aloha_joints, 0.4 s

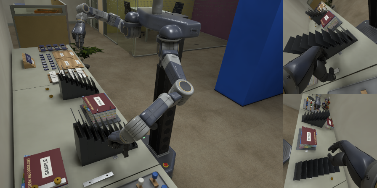R joints 84 94 -70 101 120 -79 -36, 409 -294 376, 0 0 -100, 54 84 0, 15, tips 19 56 117, 22 86 128, 4 86 125, -10 38 58, -21 38 54. L joints 66 69 -75 41 101 -94 -113, 467 475 131, 8 1 -100, -8 100 1, 21, tips 17 -22 107, 17 -72 108, 6 -43 75, -10 -40 66, -21 -39 60. Torso joints 633. Base. Camera 742 1070 795, -45 -74 -49, -87 48 6
[1.144, 1.212, -1.305, 0.718, 1.757, -1.646, -1.980, 0.21, 0.017, -0.022, 0.107, 0.017, -0.072, 0.108, 0.006, -0.043, 0.075, -0.010, -0.040, 0.066, -0.021, -0.039, 0.060, 1.459, 1.641, -1.215, 1.757, 2.100, -1.382, -0.636, 0.15, 0.019, 0.056, 0.117, 0.022, 0.086, 0.128, 0.004, 0.086, 0.125, -0.010, 0.038, 0.058, -0.021, 0.038, 0.054, 0.633, 0.000, 0.000, 0.000]

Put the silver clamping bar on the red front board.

[1.095, 1.217, -1.333, 0.628, 1.750, -1.715, -2.036, 0.21, 0.017, -0.022, 0.107, 0.016, -0.072, 0.108, 0.006, -0.043, 0.075, -0.010, -0.040, 0.066, -0.021, -0.039, 0.060, 1.398, 1.684, -1.140, 1.669, 2.218, -1.534, -0.780, 0.16, 0.019, 0.056, 0.117, 0.023, 0.086, 0.127, 0.004, 0.086, 0.125, -0.010, 0.038, 0.059, -0.020, 0.038, 0.054, 0.630, 0.000, 0.000, 0.000]
